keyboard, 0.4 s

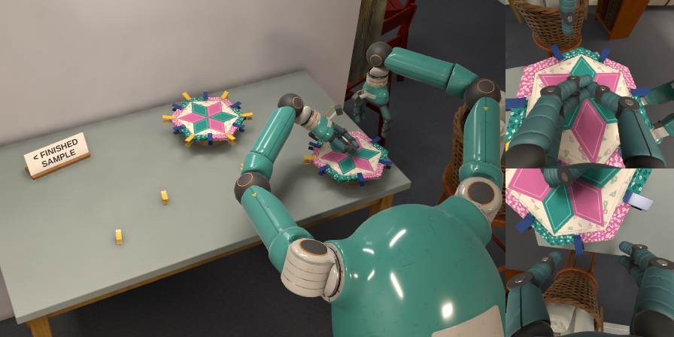R 419 1269 1625, 7 99 -7, -57 10 82, 86, tips 0 -52 146, 12 51 147, -12 51 147. L 352 1287 1535, 81 58 -4, 3 -12 -99, 0, tips 0 5 145, 12 -4 146, -12 -4 146. Base. Camera 2182, 3 67 74, 100 -5 0

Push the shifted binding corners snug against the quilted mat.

R> a16 f20 s1 k1 q5 z3
